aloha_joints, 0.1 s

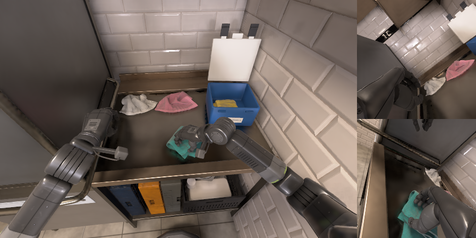R joints 30 31 -42 107 47 -61 -4, 450 -70 911, 8 10 -99, 63 76 13, 38, tips 15 21 124, 21 73 125, 4 74 125, -12 74 121, -27 76 109. L joints 13 34 -24 137 -3 -66 40, 462 179 1072, 61 -5 -79, -78 7 -62, 18, tips 15 -30 124, 21 -63 125, 4 -64 125, -12 -64 122, -28 -66 109. Torso joints 383. Base. Head -6 46. Camera 72 -8 1476, 69 -7 -72, -10 -100 0
[0.229, 0.601, -0.418, 2.382, -0.058, -1.157, 0.706, 0.19, 0.015, -0.030, 0.124, 0.021, -0.063, 0.125, 0.004, -0.064, 0.125, -0.012, -0.064, 0.122, -0.028, -0.066, 0.109, 0.519, 0.549, -0.733, 1.860, 0.823, -1.073, -0.076, 0.39, 0.015, 0.021, 0.124, 0.021, 0.073, 0.125, 0.004, 0.074, 0.125, -0.012, 0.074, 0.121, -0.027, 0.076, 0.109, 0.383, 0.000, 0.000, 0.000, -0.098, 0.798]

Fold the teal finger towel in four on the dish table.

[0.229, 0.601, -0.419, 2.382, -0.058, -1.158, 0.706, 0.19, 0.015, -0.030, 0.124, 0.021, -0.063, 0.125, 0.004, -0.063, 0.125, -0.013, -0.064, 0.122, -0.028, -0.066, 0.109, 0.441, 0.577, -0.723, 1.878, 0.812, -0.974, -0.101, 0.40, 0.015, 0.020, 0.124, 0.021, 0.074, 0.125, 0.004, 0.074, 0.125, -0.012, 0.074, 0.121, -0.027, 0.076, 0.109, 0.383, 0.000, 0.000, 0.000, -0.097, 0.799]
